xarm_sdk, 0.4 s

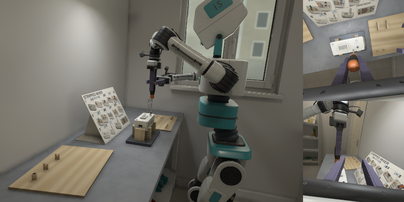R 453 -226 329, 30 95 -6, 95 -30 1, 55. L 418 -75 310, 1 -2 -100, -9 -100 2, 29. Base. Camera 167 1175 486, 19 -96 -20, -98 -21 6
right.set_servo_cartesian([453.3, -225.6, 329.1, 174.1, -86.6, 78.2])
right.set_gripper_position(365)
left.set_servo_cartesian([417.7, -74.7, 309.7, 178.9, -0.7, -5.0])
left.set_gripper_position(191)
base.move(0.0, 0.0, 0.0)

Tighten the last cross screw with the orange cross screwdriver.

right.set_servo_cartesian([453.2, -225.6, 329.1, 174.0, -86.6, 78.4])
left.set_servo_cartesian([414.9, -76.0, 309.7, 178.9, -0.8, 47.3])
left.set_gripper_position(3)
